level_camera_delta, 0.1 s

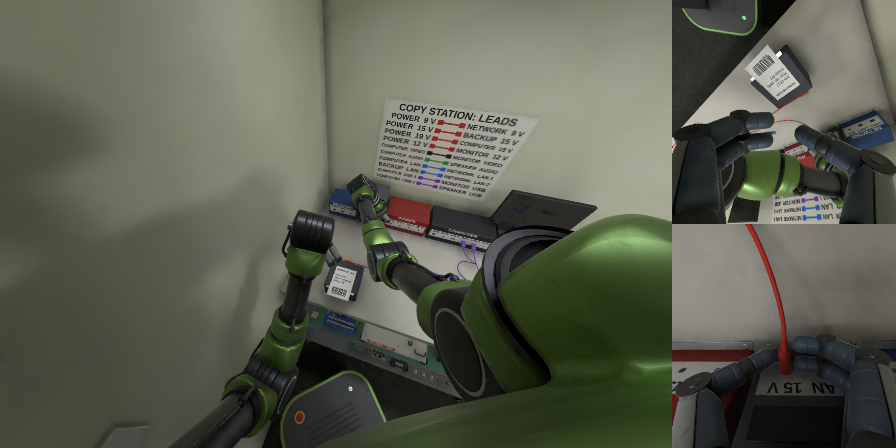R 171 780 651, 7 99 8, -96 4 26, 16, tips 0 -17 130, 12 16 131, -12 16 131. L -17 556 358, 27 96 13, -44 0 90, 20, tips 0 19 129, 12 -18 130, -12 -18 130. Base. Head -24 50. Camera 1661, 0 77 64, 100 0 0

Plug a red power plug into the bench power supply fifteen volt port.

R499498499500500500499t500500500i500500500m500501500 L500500500t500500500i500499500m500500500 B500500500
